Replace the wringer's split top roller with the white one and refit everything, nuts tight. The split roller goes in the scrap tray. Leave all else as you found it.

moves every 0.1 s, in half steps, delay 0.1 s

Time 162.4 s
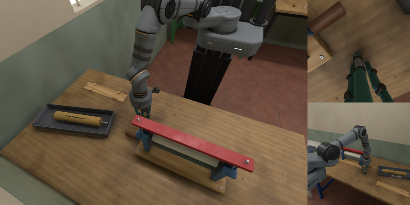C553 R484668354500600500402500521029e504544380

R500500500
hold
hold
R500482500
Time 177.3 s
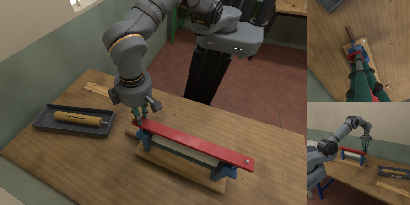C553 R487616321501600501504499600020e518529367

R485498492497516504500
R485498492497516504500
R485498492497516504500
R485498492497514504500
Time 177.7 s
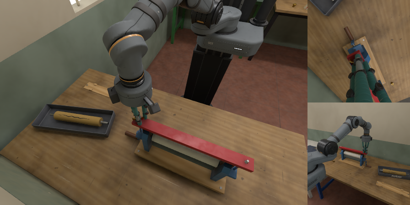C553 R487616321501600501514499599020e518528367

R483498493497512504500
R483498493496510502500
hold
R480498492499506503500
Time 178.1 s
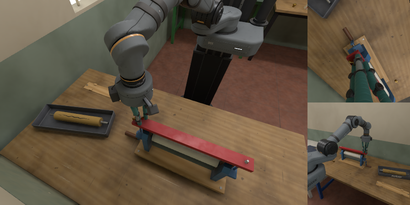C553 R487616321501600501521499598021e519528367

R480498492499508503500
R480498492497508504500
R480498492497510504500
R480498492497514504500
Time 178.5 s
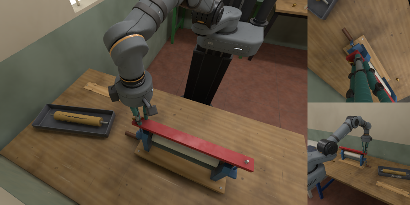C553 R488616321501600501525498597021e519528367

R480498492497516504500
R478498493497516504500
R478498493497514504500
R478498493497510504500
